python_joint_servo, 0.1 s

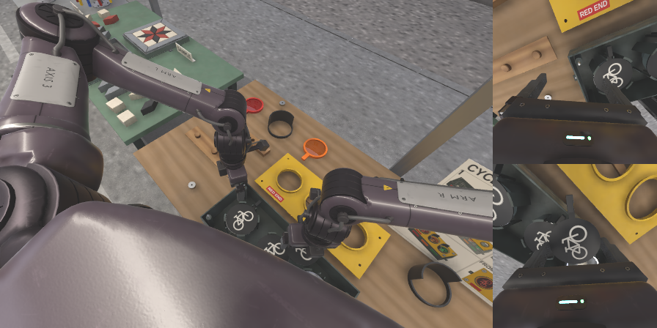R joints 83 20 -112 118 -72 -17 -20, 297 -45 132, 0 0 -100, 46 -89 0, 99. L joints 96 50 -123 117 -62 -10 -71, 378 212 139, 0 0 -100, -71 -70 0, 110. Torso joints 847. Base. Camera 117 34 743, 47 25 -85, 47 -88 0
right.servo_j([1.454, 0.347, -1.954, 2.067, -1.248, -0.294, -0.352])
right.gripper.move(0.099)
left.servo_j([1.674, 0.874, -2.153, 2.049, -1.085, -0.168, -1.245])
left.gripper.move(0.110)
torso.move(0.847)
base.move(0.000, 0.000, 0.000)

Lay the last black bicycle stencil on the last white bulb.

right.servo_j([1.454, 0.346, -1.953, 2.066, -1.249, -0.294, -0.352])
right.gripper.move(0.093)
left.servo_j([1.674, 0.875, -2.154, 2.050, -1.084, -0.169, -1.246])
base.move(-0.002, 0.023, -0.124)
